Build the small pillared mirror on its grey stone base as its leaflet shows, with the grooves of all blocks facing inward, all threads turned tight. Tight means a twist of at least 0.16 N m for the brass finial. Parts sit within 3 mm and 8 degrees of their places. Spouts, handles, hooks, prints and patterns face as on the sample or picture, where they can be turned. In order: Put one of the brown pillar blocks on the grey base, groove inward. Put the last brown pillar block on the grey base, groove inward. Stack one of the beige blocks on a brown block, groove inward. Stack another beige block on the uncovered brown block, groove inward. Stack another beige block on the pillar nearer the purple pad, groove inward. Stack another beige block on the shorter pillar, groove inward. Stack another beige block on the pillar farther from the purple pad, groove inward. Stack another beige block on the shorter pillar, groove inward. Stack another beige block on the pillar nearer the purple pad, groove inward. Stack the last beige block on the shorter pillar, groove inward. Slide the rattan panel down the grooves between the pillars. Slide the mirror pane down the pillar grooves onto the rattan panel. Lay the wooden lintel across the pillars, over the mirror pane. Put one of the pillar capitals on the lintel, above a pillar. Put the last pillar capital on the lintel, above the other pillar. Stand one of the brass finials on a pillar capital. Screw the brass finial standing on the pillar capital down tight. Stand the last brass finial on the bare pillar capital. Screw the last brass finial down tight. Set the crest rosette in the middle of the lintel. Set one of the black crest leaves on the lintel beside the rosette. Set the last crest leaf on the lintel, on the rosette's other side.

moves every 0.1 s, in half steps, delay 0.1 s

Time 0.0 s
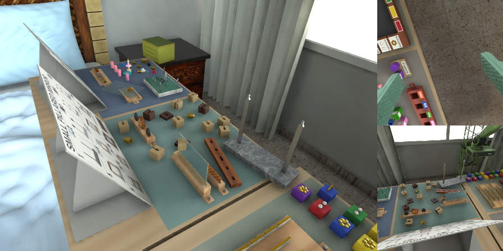C536 R598572198500600500553500415104e676470274

hold
R500492500
R500482500
R500462500
R500440500
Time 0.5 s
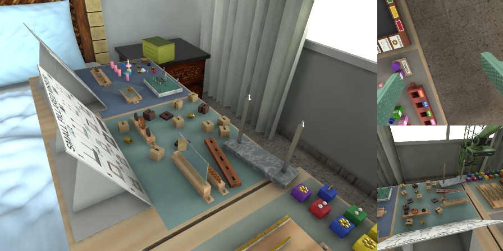C536 R598568197500600500553500415104e677469275

R502426500
R500424500
R500440500
R500460500
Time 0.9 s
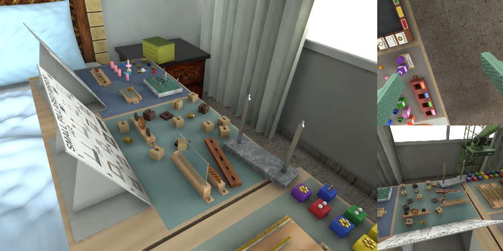C536 R598554197500600500553500415104e679467276

R500478498
hold
hold
hold
B500499497
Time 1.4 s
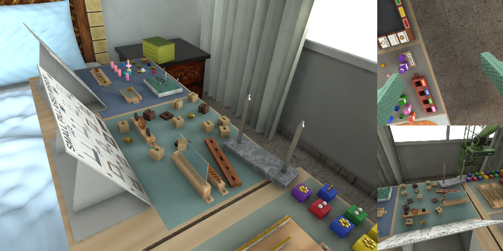C536 R599550197500600500553500415104e680466277

B500495488
B500489475
B500484463
B501479453
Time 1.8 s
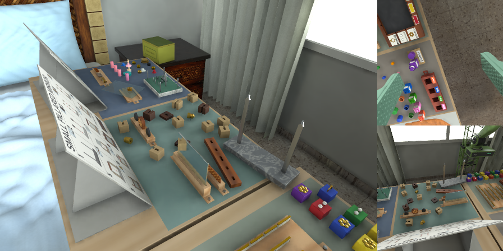C536 R585550214500600500547500412104e672466288

B502475444
B503472436
B505469430
B507468426
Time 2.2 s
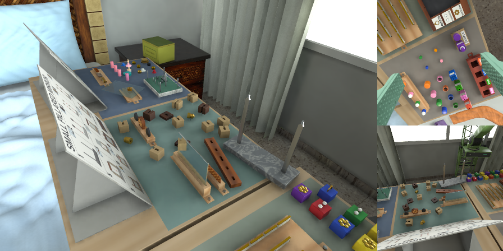C536 R552550263500600500530500405104e651466319

R500500502 B509467424
B511468424
B512469427
B513472431
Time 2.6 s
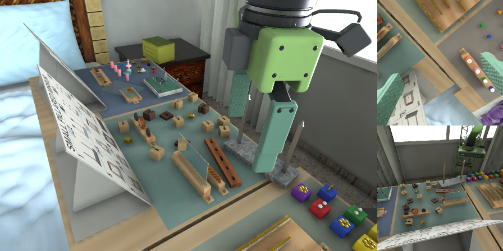C536 R522550329500600500507500400104e631466361

B514476437
B512480445
B510483455
B509488465
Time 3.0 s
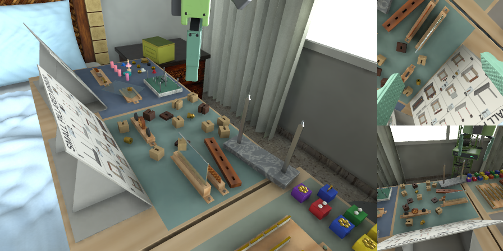C536 R510550375500600500491500400104e623466386

B507493477
B503496489
hold
hold
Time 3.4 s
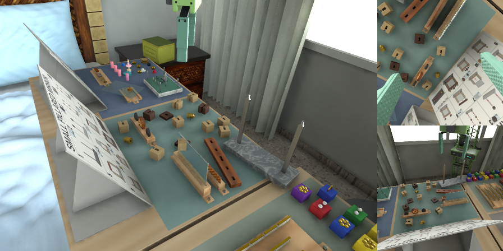C536 R506550393500600500485500401104e620466401

hold
hold
hold
hold
R500502500
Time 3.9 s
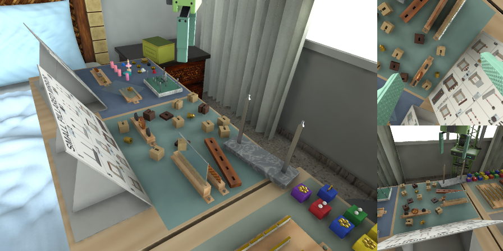C536 R506550393500600500486500401104e620466400

R500514500e500514500
R500530500e500530500
R500540500e500540500
R500536500e500540500
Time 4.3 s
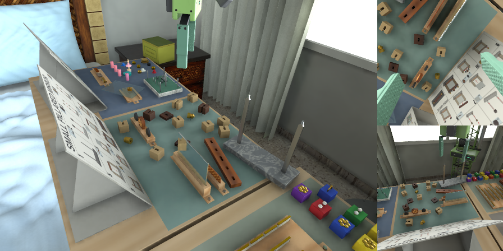C536 R506556393500600500485500401104e620471400

R500526500e500530500
hold
hold
hold
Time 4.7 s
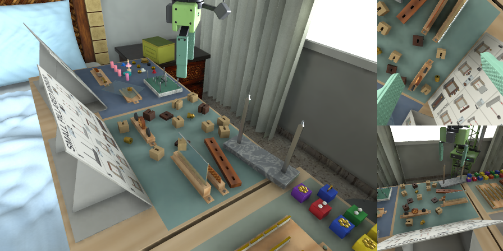C536 R506559393500600500485500401104e620475400

hold
hold
R504508510500500500460
R506520522500498500460
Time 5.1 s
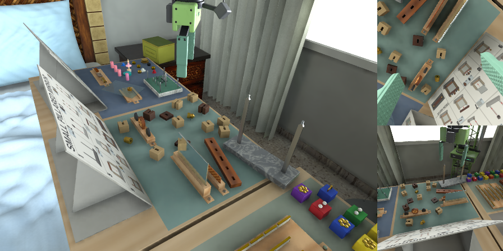C536 R507560394500600500486500401104e620475401

R511538540500492504460
R515552554500486508460
R519560568500478510469
R519568572500470512500
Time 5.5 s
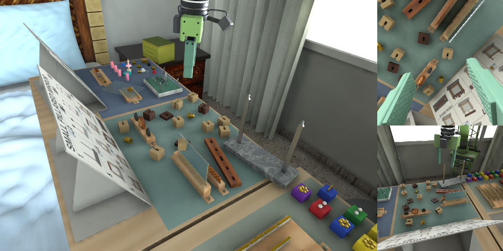C536 R510570405495600500496500400053e623472407

R519568574500468514500
R521566574500468514500
R521566574498468512500
R519568576498468510500
